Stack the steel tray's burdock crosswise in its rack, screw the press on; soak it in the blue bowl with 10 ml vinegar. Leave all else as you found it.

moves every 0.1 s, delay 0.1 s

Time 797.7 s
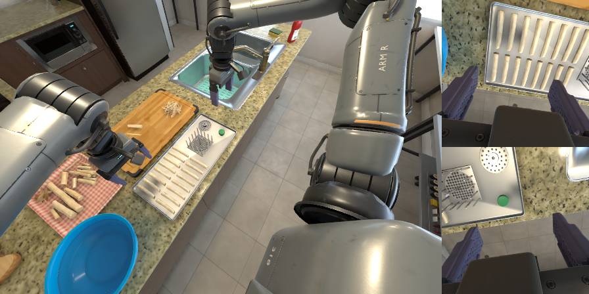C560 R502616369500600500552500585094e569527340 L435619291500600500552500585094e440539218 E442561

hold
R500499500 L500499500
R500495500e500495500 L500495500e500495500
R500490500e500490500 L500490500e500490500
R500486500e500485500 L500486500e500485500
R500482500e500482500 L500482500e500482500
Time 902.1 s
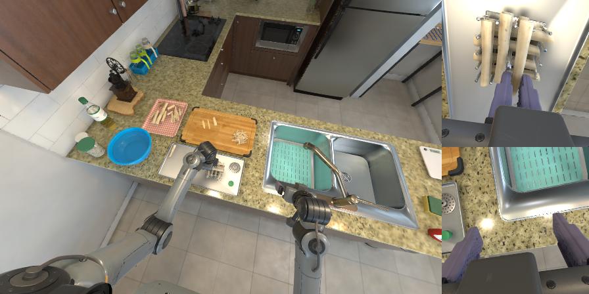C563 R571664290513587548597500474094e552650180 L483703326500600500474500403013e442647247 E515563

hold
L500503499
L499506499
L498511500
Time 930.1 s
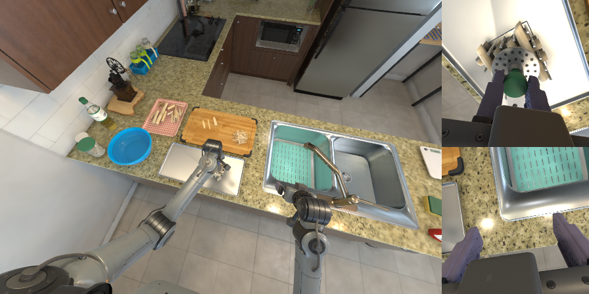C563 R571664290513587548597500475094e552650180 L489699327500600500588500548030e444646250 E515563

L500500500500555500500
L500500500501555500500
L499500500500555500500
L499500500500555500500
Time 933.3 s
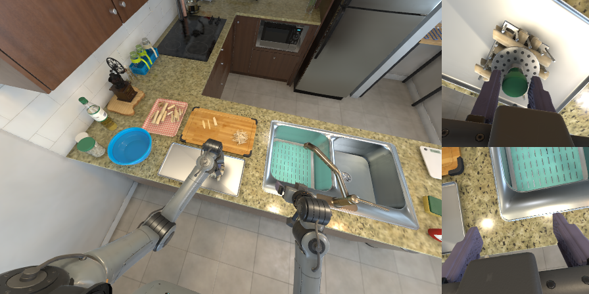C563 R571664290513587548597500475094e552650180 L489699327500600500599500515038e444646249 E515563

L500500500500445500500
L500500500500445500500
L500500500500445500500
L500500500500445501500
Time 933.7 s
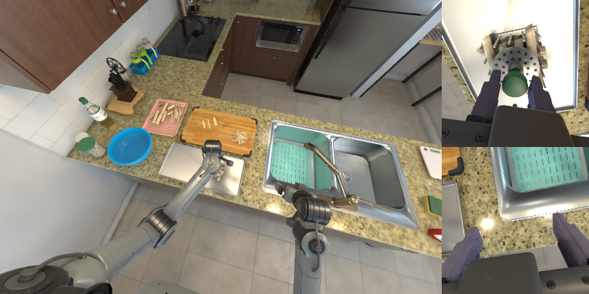C563 R571664290513587548597500475094e552650180 L489699327501600500553500585038e445645252 E515563

L500500501500445501500
L500500501500445500500
L500500500500445500500
L500500499500445500500e506496508
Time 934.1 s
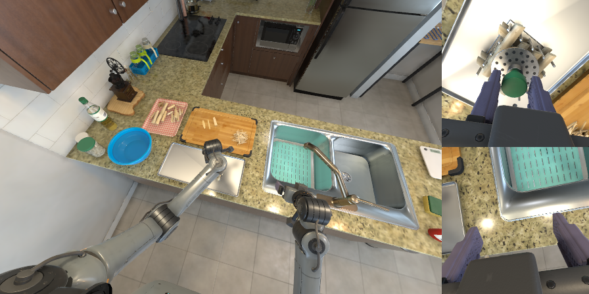C563 R571664290513587548597500475094e552650180 L489699327500600500471500596038e447643256 E515563

L500499500500449500482e503498505
L500500500500469500500
L500500500500489500500
hold
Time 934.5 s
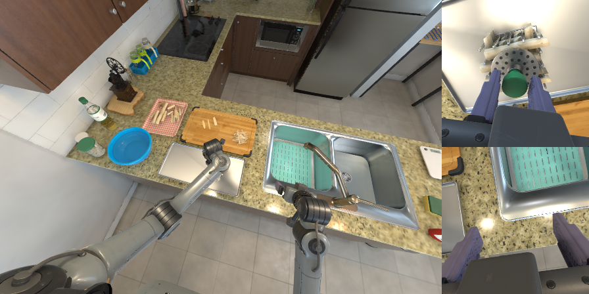C563 R571664290513587548597500475094e552650180 L489699327501600500422500563038e449642258 E515563

hold
hold
hold
hold
L500500501500524500500
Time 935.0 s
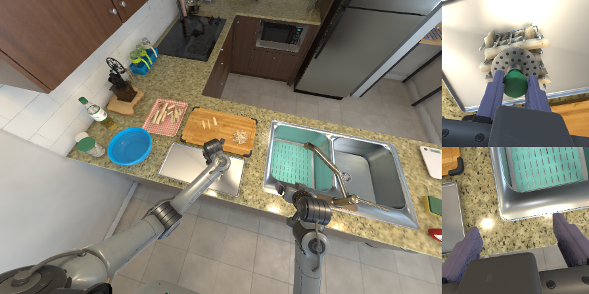C563 R571664290513587548597500475094e552650180 L489699327501600500422500562030e449642258 E515563

L500500501500548500500
L500500500500555500500
L500500500500555500500
L500500500500556500500
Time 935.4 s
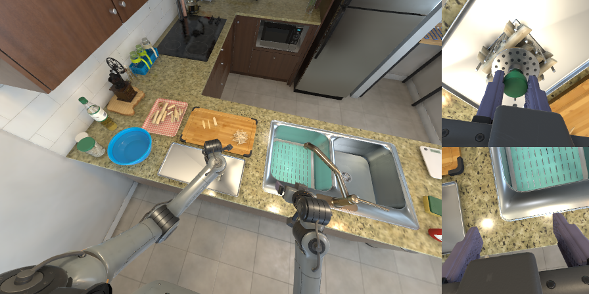C563 R571664290513587548597500475094e552650180 L489699327500600500479500598030e447644255 E515563

L500500500500555500500
L500500500500555500500
L500500500500555500500
L500500500500555500500
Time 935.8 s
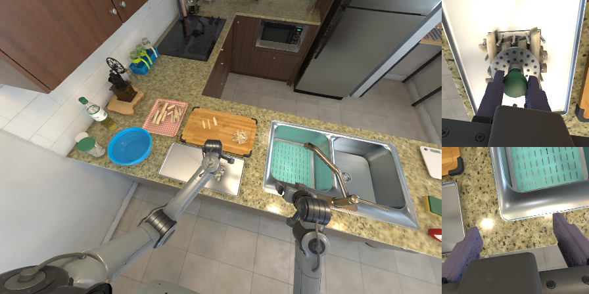C563 R571664290513587548597500475094e552650180 L489699327500600500560500580030e445645252 E515563

L500500500500555500500
L500500500500555500500
L500500500500555500500
L500500500500555500500
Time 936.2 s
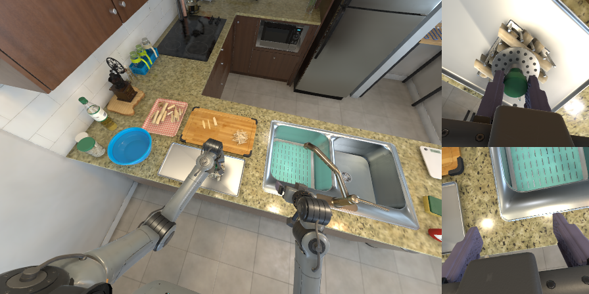C563 R571664290513587548597500475094e552650180 L489699327500600500600500508030e444646249 E515563

L500500499500555500500
L500500499500555499500
L499500500500555499500
L499500500500555500500
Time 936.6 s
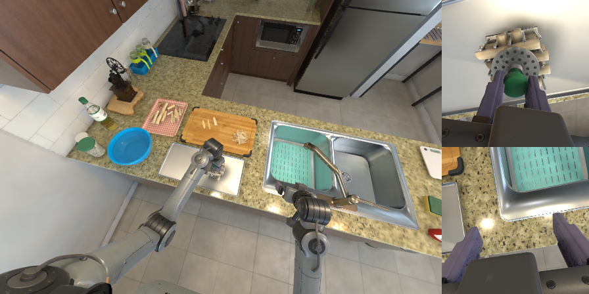C563 R571664290513587548597500475094e552650180 L489699327500600500571500430030e445646249 E515563

L499500500500555500500
L499500500500555500500
L499500501500555500500
L500500501500555500500
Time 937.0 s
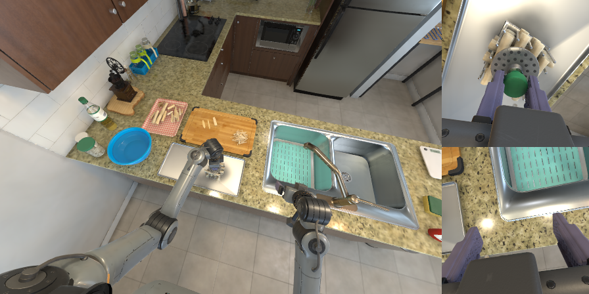C563 R571664290513587548597500475094e552650180 L489699327500600500494500400030e446645250 E515563

L500500501500555500500
L500500501499555500500
L500500501499555500500e506492516
L500500501500555500500
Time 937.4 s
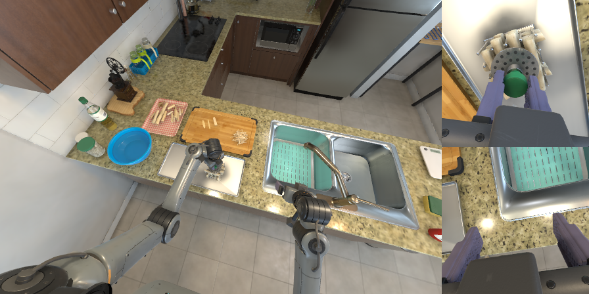C563 R571664290513587548597500475094e552650180 L489699327500600500421500439030e448644254 E515563

L500500500500547500510e502497506
L500500501500508500508
L500500501500466500500
L500500500499447500500
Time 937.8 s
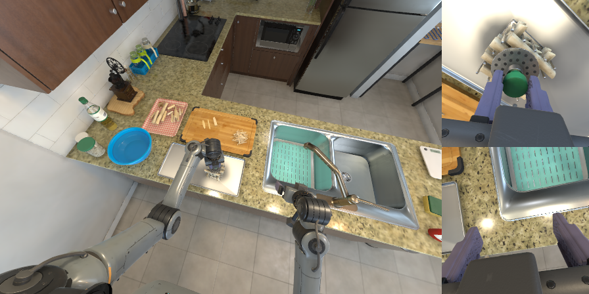C563 R571664290513587548597500475094e552650180 L489699327500600500405501470039e449642257 E515563

L500500499499444500500
L500500500500445500500
L500500501500445501500
L500500500500445501500
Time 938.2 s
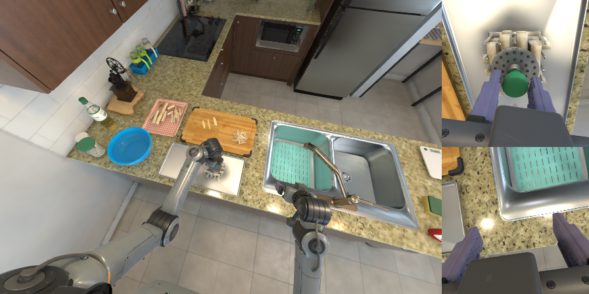C563 R571664290513587548597500475094e552650180 L489699327500600500460500408038e447645252 E515563

L500500500501445500500
L500500500501445500500
L500500500500445500500
L500500500500445500500
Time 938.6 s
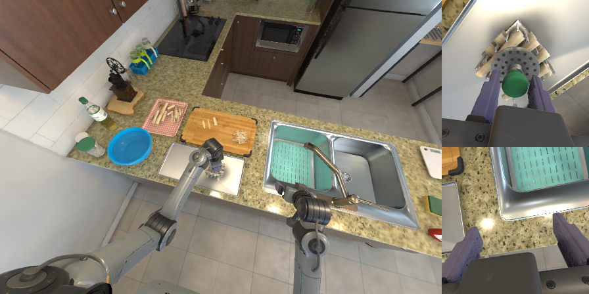C563 R571664290513587548597500475094e552650180 L489699327500600500543500410038e445646249 E515563

L500500500500445500500
L500500500500445500500
L500500500500445500500
L500500500500445500500
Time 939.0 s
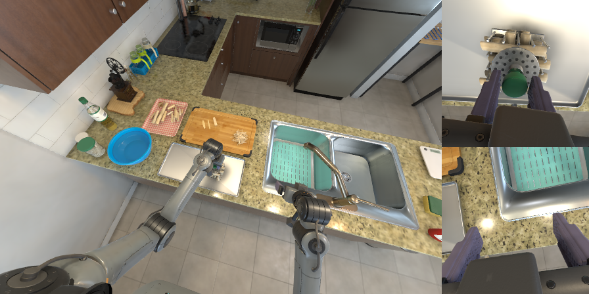C563 R571664290513587548597500475094e552650180 L489699327500600500596500473038e444646249 E515563

L500500500500445500500
L500500500500445500500
L500500500500445500500
L500500500500445500500
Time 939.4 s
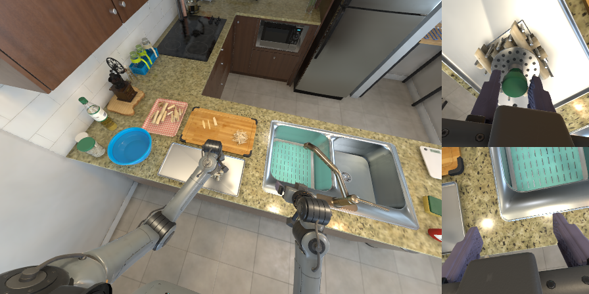C563 R571664290513587548597500475094e552650180 L489699327500600500584500555038e444646250 E515563

L500500500500445500500
L500500500500445500500
L500500500500445500500
L500500500499445500500
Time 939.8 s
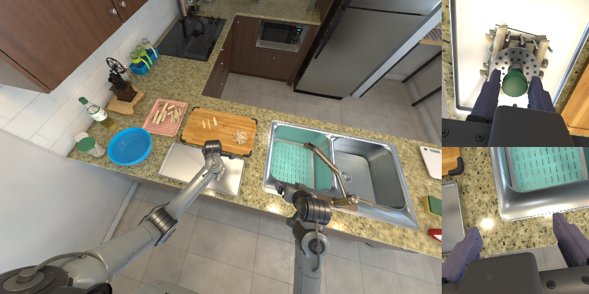C563 R571664290513587548597500475094e552650180 L489699327501600500514500599038e446645253 E515563

L500500500499445500500
L500500501500445501500
L500500500500449501482e504497506
L500500500500468500500
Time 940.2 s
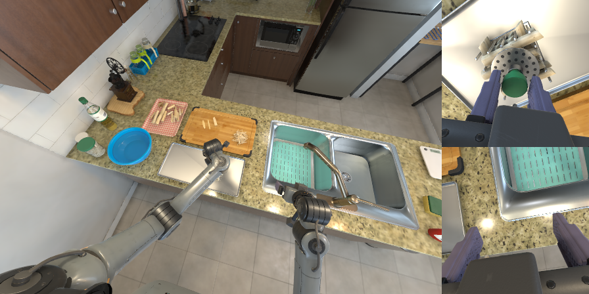C563 R571664290513587548597500474094e552650180 L489699327500600500435500576038e449642257 E515563

hold
L500499500500499500500
hold
hold
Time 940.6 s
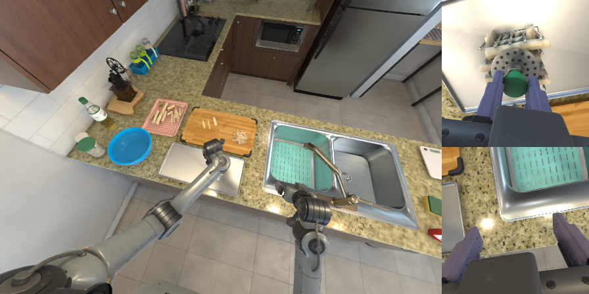C563 R571664290513587548597500475094e552650180 L489699327500600500422500563030e449642258 E515563

hold
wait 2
L500500500500524500500
L500500500500547500500
L500500500500555500500
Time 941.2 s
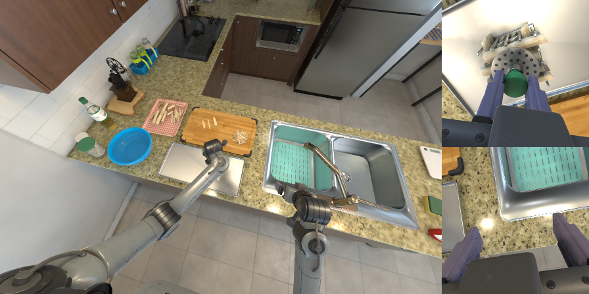C563 R571664290513587548597500475094e552650180 L489699327500600500440500580030e449642257 E515563

L500500500500556500500
L500500500500556500500
L500500500500555500500
L500500500500555500500
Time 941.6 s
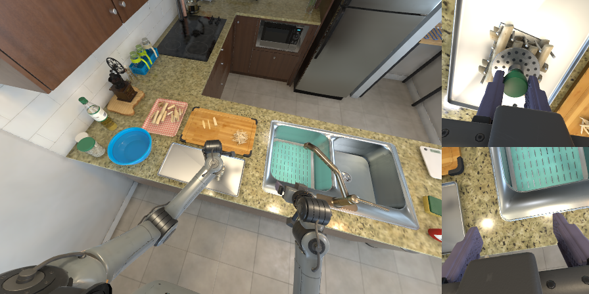C563 R571664290513587548597500475094e552650180 L489699327500600500521500598030e445645253 E515563

L500500500500555500500
L500500500500555500500
L500500500500555500500
L500500500500555500500
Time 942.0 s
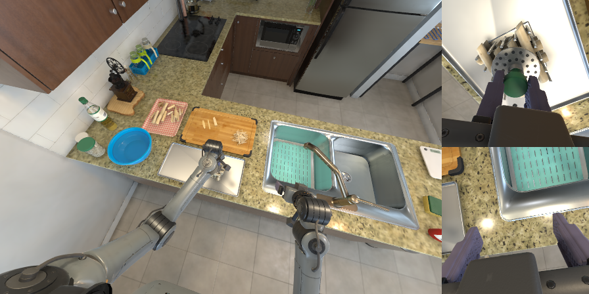C563 R571664290513587548597500475094e552650180 L489699327500600500588500548030e444646250 E515563

L500500500500555500500
L500500500500555500500
L500500500500555500500
L500500500500555500500
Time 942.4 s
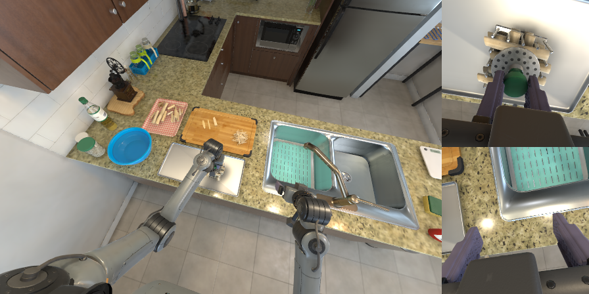C563 R571664290513587548597500475094e552650180 L489699327500600500594500466030e444646249 E515563

L500500500500555500500
L500500500500555500500
L500500500500555500500
L500500500500556500500
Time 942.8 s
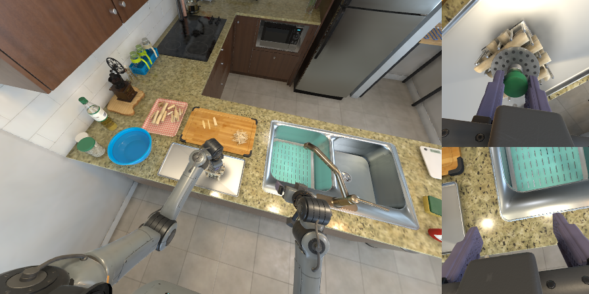C563 R571664290513587548597500475094e552650180 L489699327500600500536500407030e445646249 E515563

L500500500500555500500
L500500500500555500500
L500500500500555500500
L500500500500555500500
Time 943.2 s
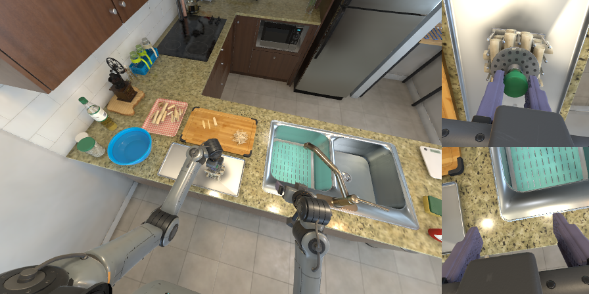C563 R571664290513587548597500475094e552650180 L489699327500600500453500412030e447645252 E515563

L500500500500555500500
L500500500500555500500
L500500500500547500510e503496508
L500500501500508500508
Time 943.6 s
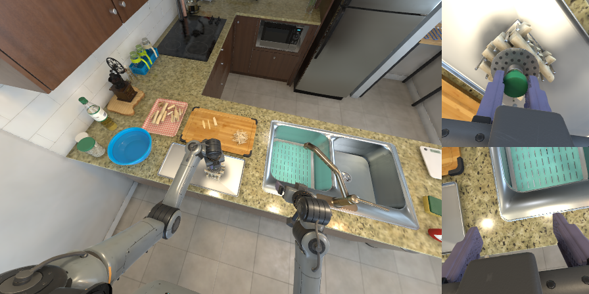C563 R571664290513587548597500475094e552650180 L489699327500600500403500476030e449642257 E515563

L500500501500466500500
L500500500500447500500
L500500500500444500500
L499500500500445500500
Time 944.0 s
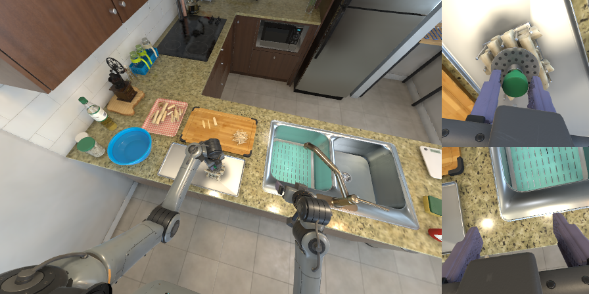C563 R571664290513587548597500475094e552650180 L489699327500600500426500433038e448644255 E515563

L500500500500445500500
L500500500500445500500
L500500500500445500500
L500500500500445500500
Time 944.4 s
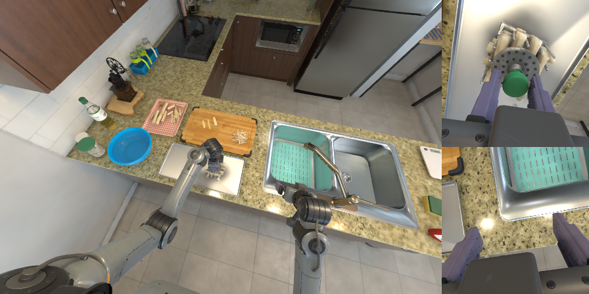C563 R571664290513587548597500475094e552650180 L489699327500600500501500400038e446645251 E515563

L500500500500445500500
L500500500500445500500
L500500500500445500500
L500500500500445500500
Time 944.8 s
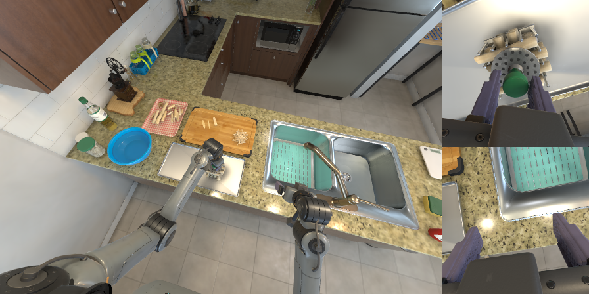C563 R571664290513587548597500475094e552650180 L489699327500600500576500435038e445646249 E515563

L500500500500445500500
L500500500500445500500
L500500500500445500500
L500500500500445500500
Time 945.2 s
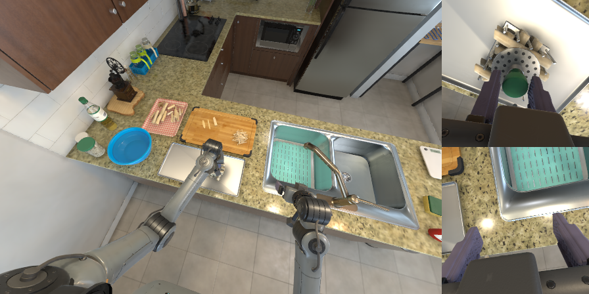C563 R571664290513587548597500475094e552650180 L489699327500600500599500515038e444646249 E515563

L500500500500445500500
L500500500500445500500
L500500500500445500500
L500500500499445500500
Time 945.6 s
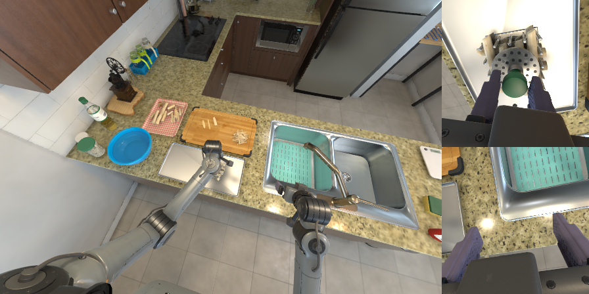C563 R571664290513587548597500475094e552650180 L489699327501600500544500590038e445645252 E515563

L500499500499445500500
L500500500500445501500
L500500500500445501500
L500500500500445500500
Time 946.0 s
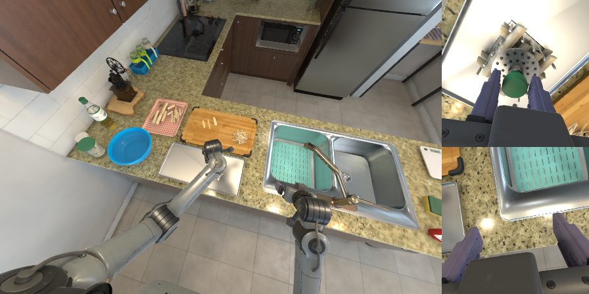C563 R571664290513587548597500475094e552650180 L489699327500600500472500596038e447644255 E515563

L500500501500449500482e506496505
L500500500500469500500
L500500500500489500500
hold
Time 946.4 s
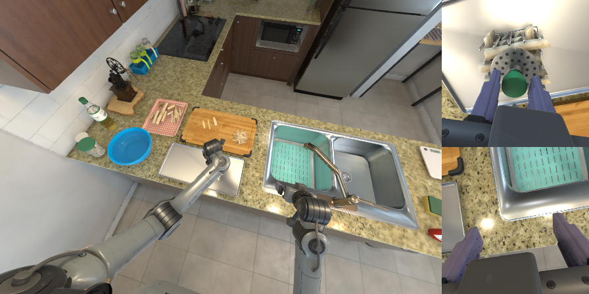C563 R571664290513587548597500475094e552650180 L489699327501600500422500563038e449642257 E515563

hold
hold
hold
hold
L499500500500524500500
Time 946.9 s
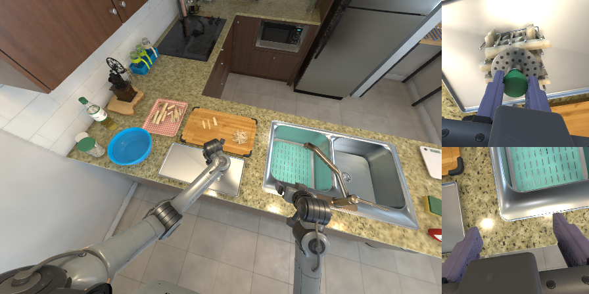C563 R571664290513587548597500475094e552650180 L489699327501600500422500562030e450642258 E515563

L499500500500548500500
L499500500500555500500
L499500500500556500500
L500500500500556500500
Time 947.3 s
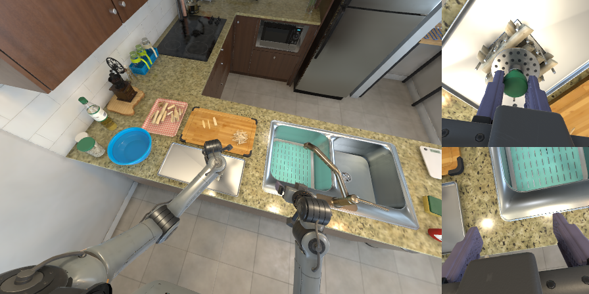C563 R571664290513587548597500475094e552650180 L489699327501600500478500598030e447644255 E515563

L500500500500556500500
L500500500501556500500
L499500500501555500500
L499500500500555500500
